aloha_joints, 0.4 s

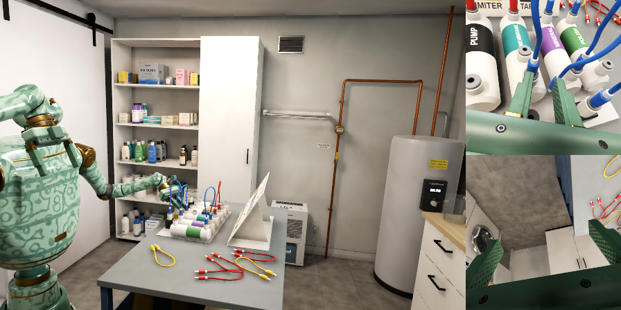R joints 141 53 -84 123 -114 126 -153, 370 -216 436, 42 -1 -91, 0 100 -1, 110. L joints -6 38 31 104 99 -71 157, 466 461 100, 80 -35 -49, -40 -92 0, 25. Torso joints 350. Base. Camera 1036 -932 642, -21 96 -17, 97 22 4
[-0.107, 0.664, 0.538, 1.822, 1.736, -1.234, 2.739, 0.23, 2.454, 0.929, -1.475, 2.143, -1.981, 2.208, -2.662, 1.00, 0.350, 0.000, 0.000, 0.000]

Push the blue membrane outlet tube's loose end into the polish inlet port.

[-0.114, 0.656, 0.520, 1.833, 1.775, -1.282, 2.704, 0.23, 2.456, 0.928, -1.474, 2.142, -1.981, 2.210, -2.664, 1.00, 0.349, 0.000, 0.000, 0.000]
